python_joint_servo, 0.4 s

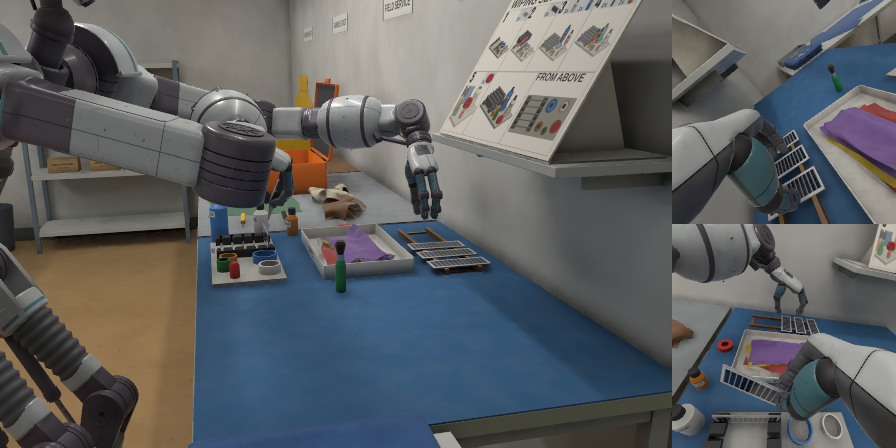R joints 103 2 -89 120 41 -96 118, 459 312 154, -10 32 -94, 99 4 -9, 0, tips 21 46 153, 29 64 155, 5 66 153. L joints 88 55 -56 71 110 -71 -67, 815 405 110, 7 -10 -99, -32 94 -12, 64, tips 22 -16 153, 30 -100 154, 6 -100 155. Torso joints 419. Base. Camera 847 -1097 455, -16 96 -25, 99 16 -2
right.servo_j([1.802, 0.027, -1.554, 2.097, 0.708, -1.675, 2.054])
right.gripper.move(0.000)
right.move_thumb(0.021, 0.046, 0.153)
right.move_index(0.029, 0.064, 0.155)
right.move_middle(0.005, 0.066, 0.153)
left.servo_j([1.544, 0.966, -0.969, 1.242, 1.922, -1.243, -1.175])
left.gripper.move(0.064)
left.move_thumb(0.022, -0.016, 0.153)
left.move_index(0.030, -0.100, 0.154)
left.move_middle(0.006, -0.100, 0.155)
torso.move(0.419)
base.move(0.000, 0.000, 0.000)

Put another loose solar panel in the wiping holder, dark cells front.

right.servo_j([1.854, -0.026, -1.671, 2.148, 0.619, -1.688, 1.972])
right.move_thumb(0.023, 0.062, 0.147)
right.move_index(0.029, 0.052, 0.150)
right.move_middle(0.006, 0.062, 0.152)
left.servo_j([1.578, 0.906, -1.005, 1.142, 1.871, -1.259, -1.183])
